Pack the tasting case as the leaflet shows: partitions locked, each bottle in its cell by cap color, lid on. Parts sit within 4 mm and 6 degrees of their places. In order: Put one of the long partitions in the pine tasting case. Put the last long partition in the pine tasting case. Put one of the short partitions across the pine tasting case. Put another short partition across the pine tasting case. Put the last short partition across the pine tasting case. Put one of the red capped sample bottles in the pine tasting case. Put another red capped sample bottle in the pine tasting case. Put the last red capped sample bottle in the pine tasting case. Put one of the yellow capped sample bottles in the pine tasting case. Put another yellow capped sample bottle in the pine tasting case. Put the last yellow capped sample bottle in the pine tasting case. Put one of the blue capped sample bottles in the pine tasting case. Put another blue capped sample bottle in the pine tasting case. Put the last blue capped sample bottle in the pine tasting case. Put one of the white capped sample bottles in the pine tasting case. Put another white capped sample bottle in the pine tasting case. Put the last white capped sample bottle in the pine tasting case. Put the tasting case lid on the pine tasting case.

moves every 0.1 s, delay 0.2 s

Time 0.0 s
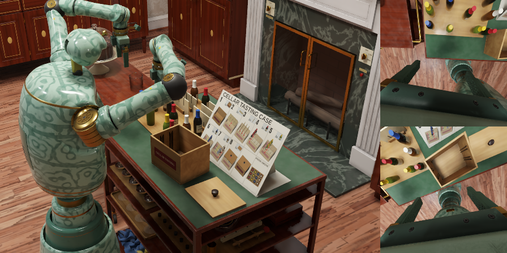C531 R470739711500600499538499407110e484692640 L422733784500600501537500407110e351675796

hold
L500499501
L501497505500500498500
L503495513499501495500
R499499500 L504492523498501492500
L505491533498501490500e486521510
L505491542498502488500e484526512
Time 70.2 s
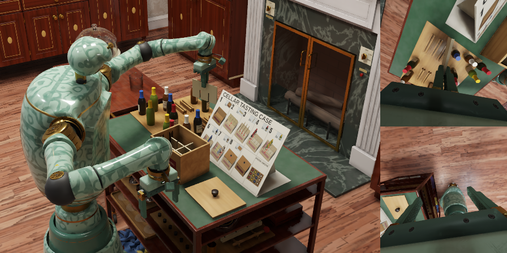C531 R475759562499600500422500437110e411714529 L513762778500600502443502418004e443723793

L477497474500481501500
L476497471499481501500
L474497465499481501500
L472497460499481501500
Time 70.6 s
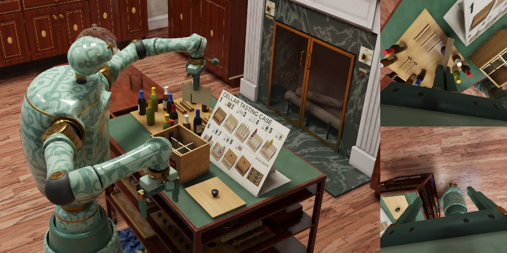C531 R475759562499600500422500437110e411714529 L503761768501600502468502405004e438721796

L474497459500481501500
L477498460499480501500
L481498463499480501500
L485498466499480500500
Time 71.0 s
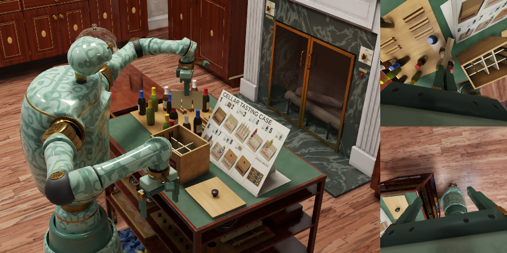C531 R475759562499600500422500437110e411714529 L493760751501600501495501400004e438720796

L488499468500481500500
L489499469500481500500
L489499469499480500500
L489498469499480500500
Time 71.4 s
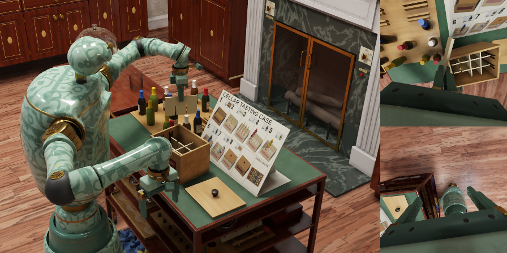C531 R475759562499600500422500437110e411714529 L488759737501600502524501403004e443717793

L489498468499481501500
L489499466500481500500
L489500466500483500500
L489502468500485500500
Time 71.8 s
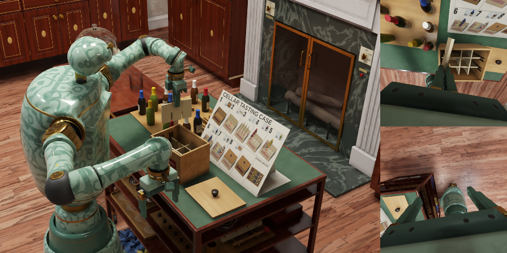C531 R475759562499600500422500437110e411714529 L483759724501600501550501414004e451713788

L492508477499491500500
L496514487499496500500
L498514496
L499509500
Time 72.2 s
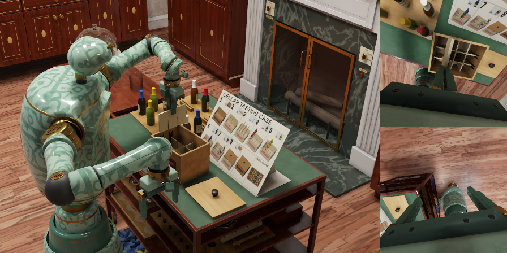C531 R475759562499600500422500437110e411714529 L480762713501600501562500422004e457712782

L499505500
hold
L500500500
hold
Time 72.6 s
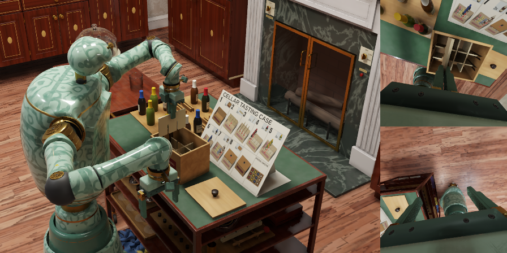C531 R475759562499600500422500437110e411714529 L480765713501600501563500422004e457713782

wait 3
L501504501498500503500
L502508501495500505500
L502508502496500504500
L502505502
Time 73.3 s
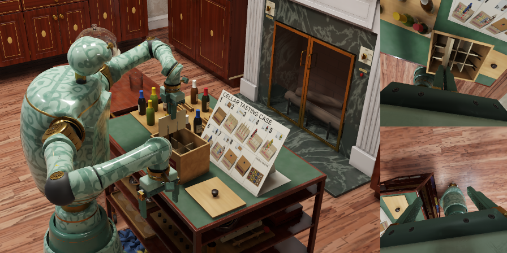C531 R475759562499600500422500437110e411714529 L480767713497600497562500422004e457715783

L502502502
L502501502
L500502501502500498500
L499504500503500496500
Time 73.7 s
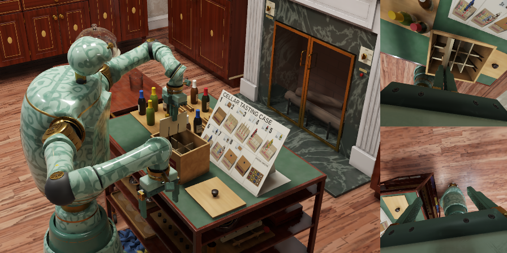C531 R475759562499600501422500437110e411714529 L481768714495600496562500422004e456717784

L498506499504500495500
L498508499503500496500
L499513499
L499517500
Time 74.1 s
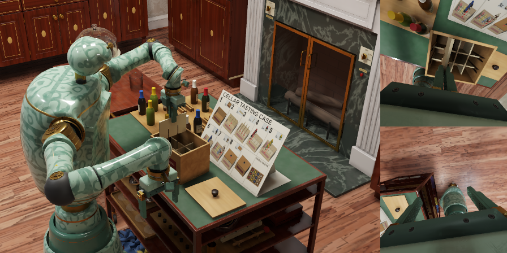C531 R475759562499600500422500437110e411714529 L480771713500600500562500422004e457717783

L499519500
L499518500
L500515500
L500512500
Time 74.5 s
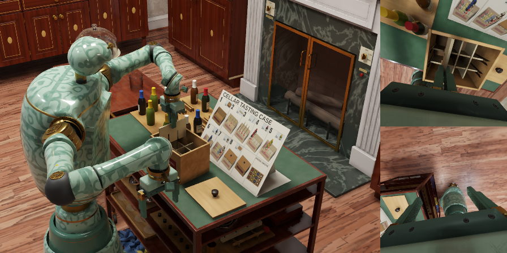C531 R475759562499600500422500437110e411714529 L480778713501600500562500422004e458721783

L499512500
L499513500
L499517500
L500519500
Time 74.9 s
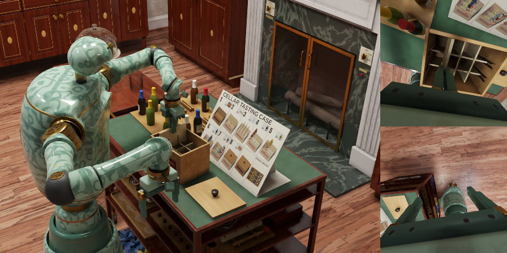C531 R475759562499600500422500437110e411714529 L480784713501600500562500422004e458724783

L500518500
L499514500
L499511500
L500511501
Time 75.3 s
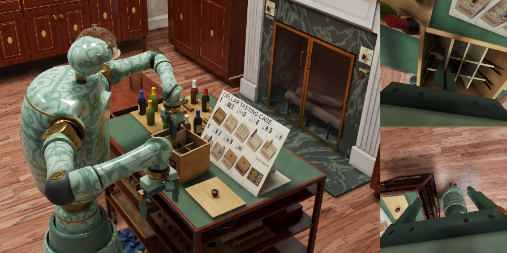C531 R475759562499600500422500437110e411714529 L480791713501600500562499422004e458728782

L500514500
L499517500
L500516500
L500513500
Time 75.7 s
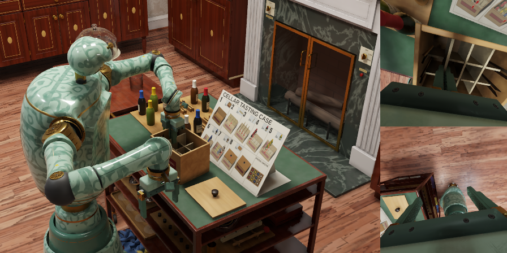C531 R475759562499600500422500437110e411714529 L480797713501600500562499422004e458731782

L499510500
L499508500
L500505500
hold
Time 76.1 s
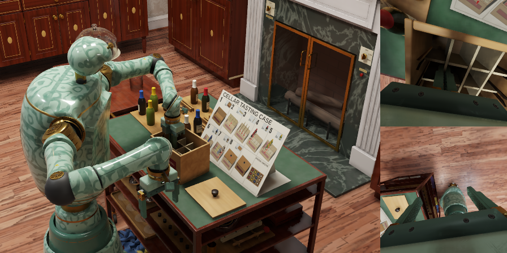C531 R475759562499600500422500437110e411714529 L480802713501600500562499422004e458734782

hold
L500500500
hold
hold
hold
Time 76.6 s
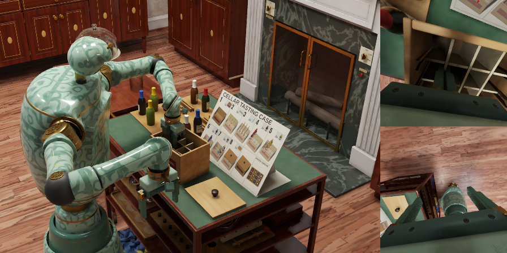C531 R475759562499600500422500437110e411714529 L480802713501600500562499422004e458734781

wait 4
L500500500500500500512
hold
hold
L499494500
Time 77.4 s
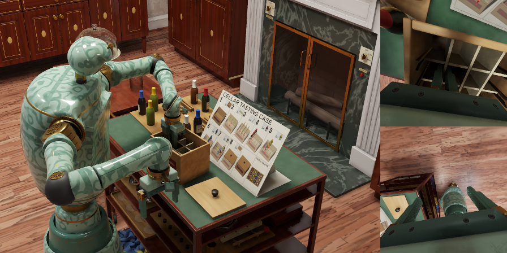C531 R475759562499600500422500437110e411714529 L480802713501600500562499422016e458734781

L499485501
L499471501
L500458500
L501450502
